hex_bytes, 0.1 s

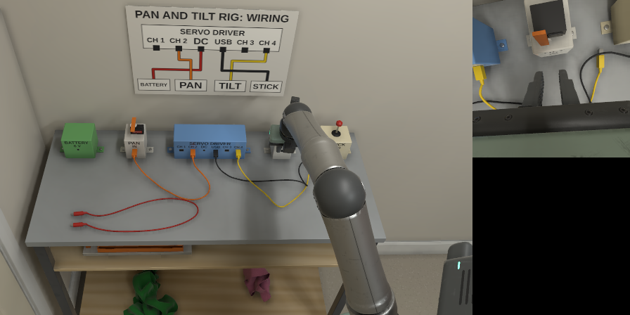R 219 1060 1002, 0 93 37, 100 0 -2, 22. Camera 1154, 5 74 67, 100 -7 0

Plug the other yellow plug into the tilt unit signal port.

81693683F7F07F082ECD7
